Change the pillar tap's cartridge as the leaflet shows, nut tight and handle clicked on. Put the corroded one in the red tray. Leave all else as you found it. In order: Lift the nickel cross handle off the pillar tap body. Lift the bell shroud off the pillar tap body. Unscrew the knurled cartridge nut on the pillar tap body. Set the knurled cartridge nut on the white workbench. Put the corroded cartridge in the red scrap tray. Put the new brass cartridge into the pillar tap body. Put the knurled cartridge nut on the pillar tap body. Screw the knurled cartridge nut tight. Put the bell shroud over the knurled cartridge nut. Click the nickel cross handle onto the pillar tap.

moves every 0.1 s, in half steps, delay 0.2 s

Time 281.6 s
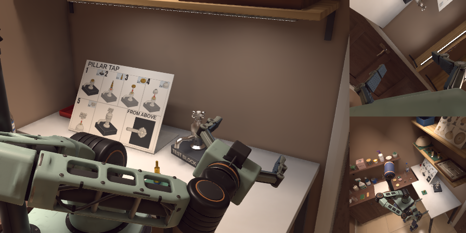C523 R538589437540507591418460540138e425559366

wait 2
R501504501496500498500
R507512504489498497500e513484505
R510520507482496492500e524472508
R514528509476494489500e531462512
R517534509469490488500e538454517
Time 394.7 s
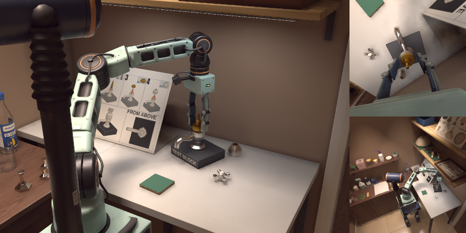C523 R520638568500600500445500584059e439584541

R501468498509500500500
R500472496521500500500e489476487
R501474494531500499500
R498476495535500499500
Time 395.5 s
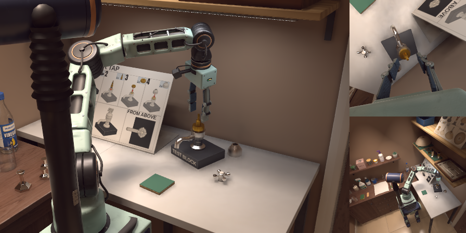C523 R520626567500596529445476580059e435572533

R545496505e544504504
R567510508e564516513
R575522510e574520511
R570528507e564522508
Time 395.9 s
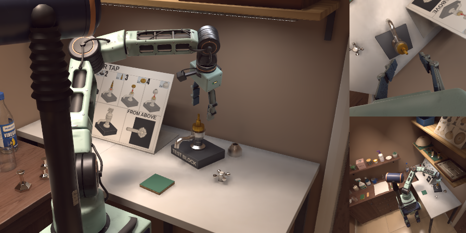C523 R526623567500591541445466576075e439568531

R554532505500494496500
R537530504499468481500
R525524505498442467500
R519520504496430461500e496510507
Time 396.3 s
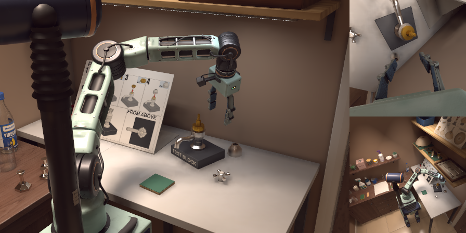C523 R540629569499592540443467575075e454573533

R515520502495428460500
R513520501493428459500
R512516500492426461500e492502502
R511514501491426463500e495504504
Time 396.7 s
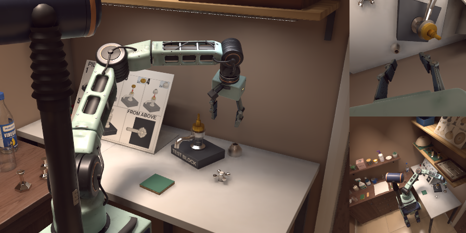C523 R545634570504592539409488539075e455575534

R512518502489426462500e494504503
R511518501489426462500e492502502
R509516500488426464500e492502502
R509516500487428463500e492500502
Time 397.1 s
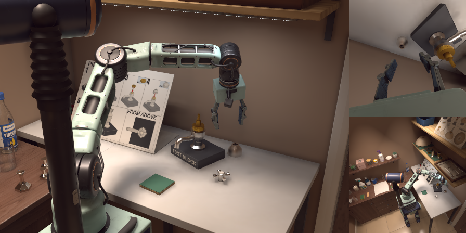C523 R547638570510592537403517483075e454575534

R509518500487428463500e490500501
R506516501486426464500e492500502
R506516501483426465500e492500502
R508518502483428465500e493500501
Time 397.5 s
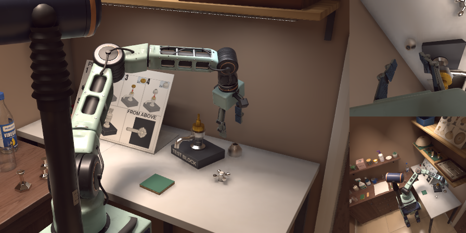C523 R549642570515592536436537433075e452575535

R509518500481428464500e493502501
R507518499480426466500e492502502
R504520500480426466500e492500502
R506522501478428465500e492500502
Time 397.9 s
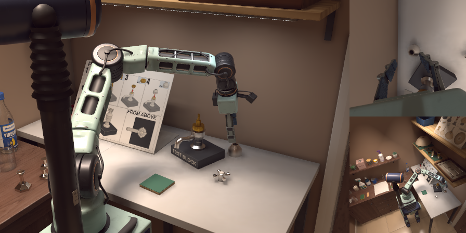C523 R551646570520592534492536407075e450575535

R506522501477430467500e495502502
R507526499478430469500e496504503
R507526499479436472500
R504516500486462483500
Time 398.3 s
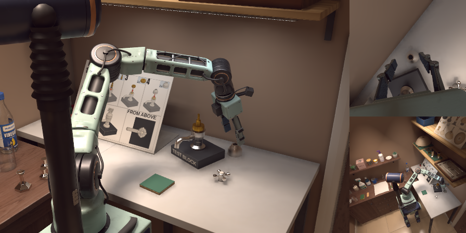C523 R552650570525591532551516415075e449575535

hold
hold
hold
R500518500
